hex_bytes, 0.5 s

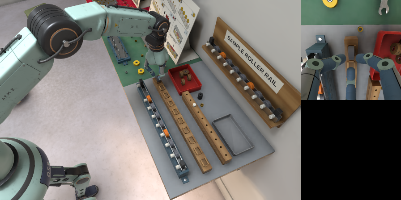R -2 691 639, 1 100 0, 99 -1 -15, 23, tips 0 -19 147, 17 10 147, -17 10 147. Base. Camera 778, -4 81 58, 100 5 0

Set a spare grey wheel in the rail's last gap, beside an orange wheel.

8068068A1800800800D71800800800800800800800800800800800800
